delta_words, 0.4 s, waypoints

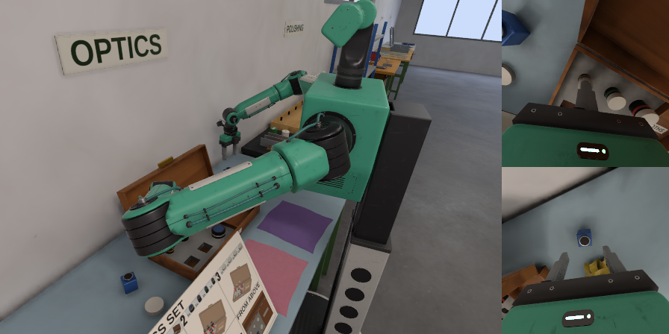R -67 700 1383, -1 100 0, 62 1 78, 68. L -243 758 803, 1 100 0, 15 0 99, 0. Base. Camera 829, 3 48 88, 100 -6 0

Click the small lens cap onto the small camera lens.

R left 2 tipaway 0 L up 6 near 1 tipaway 0 open 40 B500500500
